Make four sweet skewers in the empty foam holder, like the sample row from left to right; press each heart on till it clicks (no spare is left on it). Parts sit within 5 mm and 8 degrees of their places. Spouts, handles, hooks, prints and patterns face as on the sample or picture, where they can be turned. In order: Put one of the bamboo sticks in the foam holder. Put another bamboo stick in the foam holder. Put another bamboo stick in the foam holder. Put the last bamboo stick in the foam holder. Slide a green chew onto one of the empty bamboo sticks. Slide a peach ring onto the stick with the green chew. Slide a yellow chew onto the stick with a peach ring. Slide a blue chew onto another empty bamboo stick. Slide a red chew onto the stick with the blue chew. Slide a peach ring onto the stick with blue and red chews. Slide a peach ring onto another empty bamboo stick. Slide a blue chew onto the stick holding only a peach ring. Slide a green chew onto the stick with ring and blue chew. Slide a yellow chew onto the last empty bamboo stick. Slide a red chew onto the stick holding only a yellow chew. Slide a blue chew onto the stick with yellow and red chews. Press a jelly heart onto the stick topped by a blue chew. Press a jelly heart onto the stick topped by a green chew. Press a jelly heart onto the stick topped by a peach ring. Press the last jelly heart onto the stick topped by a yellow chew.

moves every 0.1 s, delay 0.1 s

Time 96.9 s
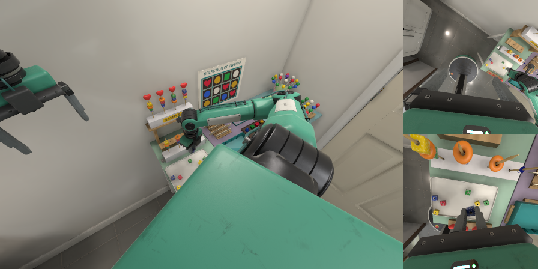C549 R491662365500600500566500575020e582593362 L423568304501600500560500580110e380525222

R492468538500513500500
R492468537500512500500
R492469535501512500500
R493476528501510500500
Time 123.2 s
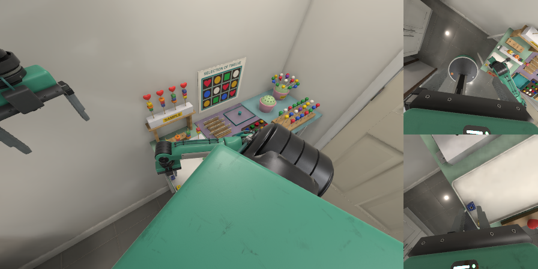C549 R465688337501600500596499526029e558633345 L424568304501600500560500580110e380525222

R501504500500486501500
R501505500500483500500
R501506499500484500500
R501508499500490501500
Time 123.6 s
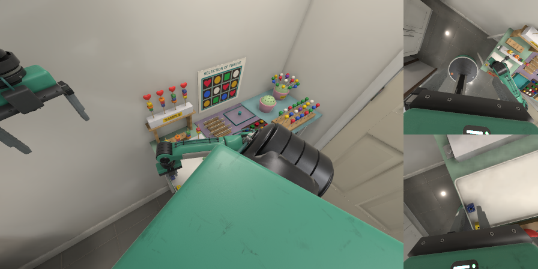C549 R466690337500600500588500547029e558631347 L424568304501600500560500580110e380525222

R501509499
R500507499
R500504499
hold
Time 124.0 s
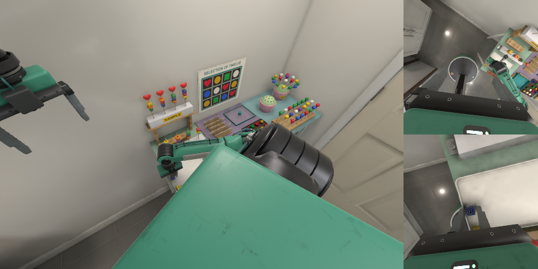C549 R466694337499600500587501550029e558631346 L424568304501600500560500580110e380525223

R500500499
R500499499501500500489
hold
hold
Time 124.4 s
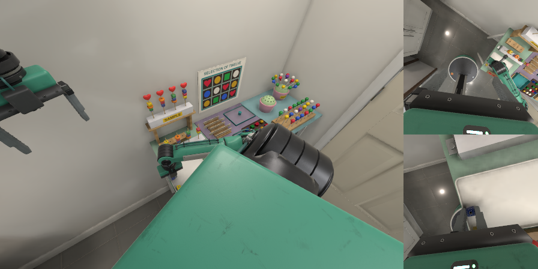C549 R466694337499600501587500550020e558631346 L424568304501600500560500580110e380525223

hold
R500497499
R500486499e498495506
R501473501
R506465510
